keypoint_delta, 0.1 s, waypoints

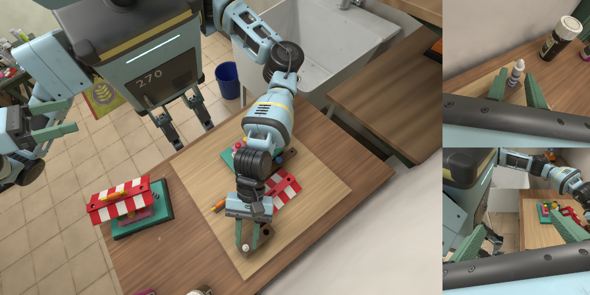R -398 331 272, 75 38 53, 64 -22 -74, 110. L -12 576 17, -13 59 -80, -99 0 16, 30. Base. Camera 682, -12 89 45, 99 13 0

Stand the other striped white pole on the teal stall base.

R500500500 L499505491503500500494501501 B500500500
